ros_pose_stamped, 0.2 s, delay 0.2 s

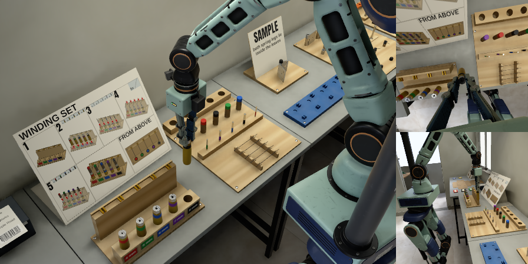R 432 230 193, 1 -1 -100, 29 -96 1, 19. Base. Camera -303 677 1049, 60 -39 -70, -54 -84 1
pose: {position: {x: 0.4322, y: 0.2296, z: 0.1926}, orientation: {x: 0.990, y: 0.144, z: 0.004, w: 0.004}}
gripper: {position: 0.0190}
base: {forward: 0.0000, left: 0.0000, turn_left: 0.000}

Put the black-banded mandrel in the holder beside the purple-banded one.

pose: {position: {x: 0.3556, y: 0.2753, z: 0.1843}, orientation: {x: 1.000, y: 0.012, z: 0.003, w: 0.001}}
gripper: {position: 0.0000}
base: {forward: -0.0001, left: 0.0001, turn_left: 0.000}
